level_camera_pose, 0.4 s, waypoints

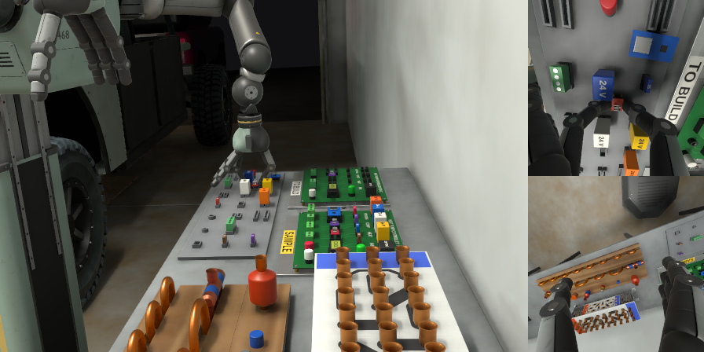R -252 74 788, 0 100 0, 37 0 93, 126, tips 0 -75 145, 23 74 147, 0 74 147, -23 74 147. L -51 419 1441, 0 100 0, 100 0 -9, 12, tips 0 17 145, 23 -101 130, 0 -12 146, -23 -99 133. Base. Camera 448, -2 27 96, 100 6 0
R437518447500600500537500593126t500500500i500500500m500500500r500500500 L487605610500600500600500491012t500500500i500500500m500500500r500500500 B500500500

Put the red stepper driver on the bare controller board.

L490598610500600500600500491000t500488495i500511508m500518492r500508506 B499500500
